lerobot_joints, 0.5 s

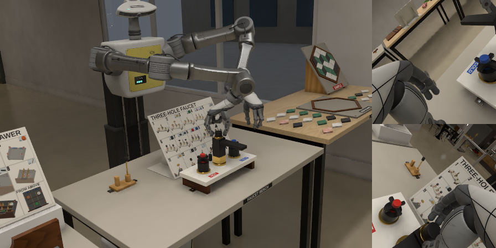R joints 90 13 -85 49 112 -114 -156, 661 -39 202, -1 1 -100, -86 -51 0, 37, tips 14 24 134, 25 77 136, 7 78 136, -11 44 71. L joints 95 64 -126 117 25 -34 102, 639 215 172, 0 -1 -100, -97 26 0, 46, tips 14 -20 134, 26 -82 136, 7 -82 135, -11 -44 71. Torso joints 808. Base. Camera 1693 -1121 717, -72 63 -30, 67 74 -6
{"right_j1.pos": 89.9, "right_j2.pos": 12.6, "right_j3.pos": -85.2, "right_j4.pos": 49.0, "right_j5.pos": 111.7, "right_j6.pos": -113.9, "right_j7.pos": -156.4, "right_grip.pos": 36, "right_thumb_x.pos": 14.2, "right_thumb_y.pos": 24.1, "right_thumb_z.pos": 134.1, "right_index_x.pos": 25.3, "right_index_y.pos": 77.2, "right_index_z.pos": 135.5, "right_middle_x.pos": 6.7, "right_middle_y.pos": 77.6, "right_middle_z.pos": 135.6, "right_ring_x.pos": -10.9, "right_ring_y.pos": 43.7, "right_ring_z.pos": 70.9, "left_j1.pos": 95.4, "left_j2.pos": 63.7, "left_j3.pos": -126.5, "left_j4.pos": 116.8, "left_j5.pos": 25.2, "left_j6.pos": -33.7, "left_j7.pos": 101.5, "left_grip.pos": 44, "left_thumb_x.pos": 13.5, "left_thumb_y.pos": -19.6, "left_thumb_z.pos": 133.9, "left_index_x.pos": 25.7, "left_index_y.pos": -81.9, "left_index_z.pos": 135.6, "left_middle_x.pos": 6.5, "left_middle_y.pos": -81.9, "left_middle_z.pos": 135.5, "left_ring_x.pos": -10.8, "left_ring_y.pos": -43.6, "left_ring_z.pos": 71.1, "t1.pos": 807.6, "forward.pos": 0.0, "left.pos": 0.0, "turn_left.pos": 0.0}

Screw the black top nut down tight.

{"right_j1.pos": 90.0, "right_j2.pos": 12.6, "right_j3.pos": -85.3, "right_j4.pos": 49.5, "right_j5.pos": 111.5, "right_j6.pos": -113.8, "right_j7.pos": -156.1, "right_grip.pos": 26, "right_thumb_x.pos": 15.2, "right_thumb_y.pos": 29.1, "right_thumb_z.pos": 134.1, "right_index_x.pos": 25.3, "right_index_y.pos": 72.0, "right_index_z.pos": 135.5, "right_middle_x.pos": 6.7, "right_middle_y.pos": 71.6, "right_middle_z.pos": 135.6, "right_ring_x.pos": -10.9, "right_ring_y.pos": 43.7, "right_ring_z.pos": 70.7, "left_j1.pos": 95.4, "left_j2.pos": 63.7, "left_j3.pos": -126.5, "left_j4.pos": 116.8, "left_j5.pos": 25.2, "left_j6.pos": -33.7, "left_j7.pos": 101.5, "left_grip.pos": 45, "left_thumb_x.pos": 13.9, "left_thumb_y.pos": -19.1, "left_thumb_z.pos": 133.9, "left_index_x.pos": 25.7, "left_index_y.pos": -81.6, "left_index_z.pos": 135.5, "left_middle_x.pos": 6.5, "left_middle_y.pos": -81.8, "left_middle_z.pos": 135.5, "left_ring_x.pos": -10.8, "left_ring_y.pos": -43.6, "left_ring_z.pos": 71.2, "t1.pos": 807.6, "forward.pos": 0.0, "left.pos": 0.1, "turn_left.pos": 0.0}
